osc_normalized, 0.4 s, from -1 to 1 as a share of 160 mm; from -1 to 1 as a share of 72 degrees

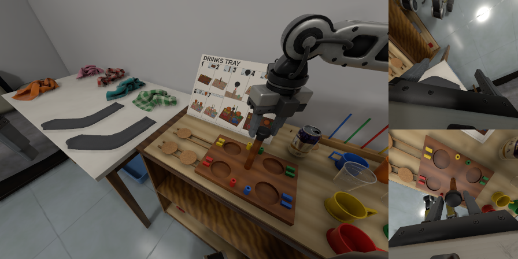R 349 -257 196, 0 0 -100, -13 -99 1, 48. L 345 300 244, 0 0 -100, 0 100 0, 110. Base. Head -13 41. Camera 122 -18 442, 73 -16 -66, -22 -98 0

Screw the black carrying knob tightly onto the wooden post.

[0.000, -0.001, 0.000, 0.006, -0.001, 0.112, 1.00, 0.000, 0.000, 0.000, 0.000, 0.000, 0.000, -1.00, 0.000, 0.000, 0.000, 0.000, 0.000]
